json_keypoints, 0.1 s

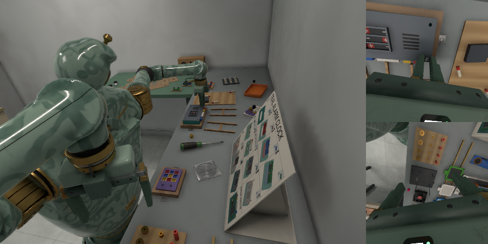R 346 -182 1082, -1 0 -100, 82 57 -1, 110. L 215 675 860, 0 1 -100, -2 100 1, 14. Base. Camera 598 -350 1404, -39 76 -51, 91 39 -12
{"right": {"points": [348.0, -182.0, 1201.6, 293.0, -218.9, 1082.3, 399.6, -144.6, 1080.9]}, "left": {"points": [215.1, 673.4, 980.0, 214.5, 692.0, 860.2, 215.2, 658.2, 859.8]}, "base": [0.0, 0.0, 0.000]}

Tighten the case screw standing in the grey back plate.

{"right": {"points": [348.2, -182.0, 1201.4, 293.1, -219.0, 1082.1, 399.8, -144.6, 1080.7]}, "left": {"points": [214.9, 673.9, 979.4, 207.0, 689.7, 859.5, 222.8, 659.8, 859.3]}}
